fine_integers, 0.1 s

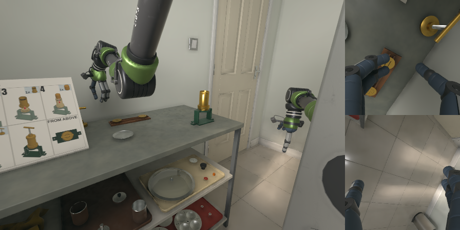R 445 -427 724, 39 -22 -89, 74 -51 45, 126, tips 0 -75 146, 12 74 147, -12 74 147. L 674 498 934, 7 8 -99, 68 73 10, 43, tips 0 31 145, 12 -29 147, -12 -29 147. Base. Camera -187 296 1093, 93 -19 -30, -20 -98 0
44458,-42733,72396,24056,12810,3462,12610,0,-7485,14559,1151,7367,14672,-1152,7367,14672,67429,49806,93378,11359,28889,1494,4250,0,3054,14517,1152,-2908,14665,-1151,-2906,14680,0,0,0

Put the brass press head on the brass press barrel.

44457,-42714,72406,24055,12808,3452,12610,0,-7483,14560,1152,7360,14675,-1151,7360,14675,68206,57663,92368,10689,29050,1891,4220,0,3062,14509,1151,-2899,14671,-1152,-2968,14630,2,-9,0
